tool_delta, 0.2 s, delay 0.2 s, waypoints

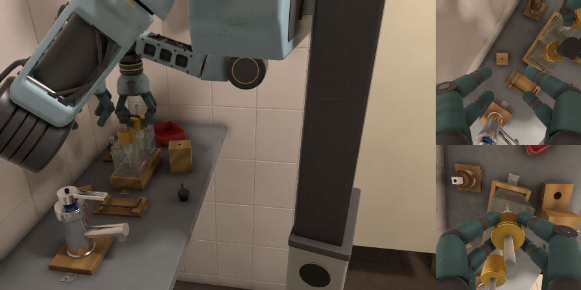R -226 412 927, 0 100 0, 100 0 9, 20, tips 20 -18 129, 19 18 130, -19 19 130, -19 -20 131. L -301 328 762, -21 94 26, 91 9 40, 39, tips 19 28 131, 19 -28 131, -19 -28 131, -19 28 131. Base. Camera 1376, -1 47 88, 100 2 0

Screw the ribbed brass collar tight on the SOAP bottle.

R500500499499500429517t499491501i500507500m500506500r500493500 L500500500500500500501t500500500i500500500m500500500r500500500 B500500500
